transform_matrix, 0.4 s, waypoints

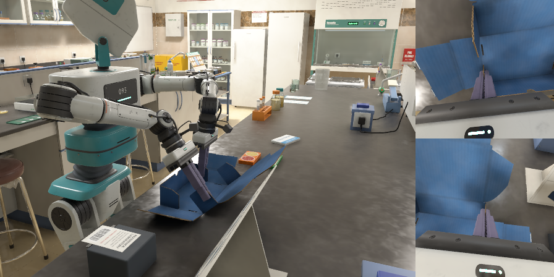R 565 -198 67, 57 0 -82, -1 -100 0, 2. L 454 28 35, -11 -1 -99, 0 -100 1, 2. Base. Camera 938 -1097 544, -36 89 -29, 93 38 0
right matrix: 0.820 -0.006 0.572 0.565 -0.004 -1.000 -0.004 -0.198 0.572 0.001 -0.820 0.067; gripper: 0.002
left matrix: 0.994 -0.003 -0.107 0.454 -0.004 -1.000 -0.005 0.028 -0.107 0.006 -0.994 0.035; gripper: 0.002
base: 0.000 0.000 0.000

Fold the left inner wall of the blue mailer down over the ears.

right matrix: 0.620 -0.003 0.785 0.546 0.002 -1.000 -0.005 -0.198 0.785 0.005 -0.620 0.066; gripper: 0.000
left matrix: 0.994 -0.006 -0.107 0.453 -0.006 -1.000 -0.005 0.029 -0.107 0.005 -0.994 0.034; gripper: 0.000
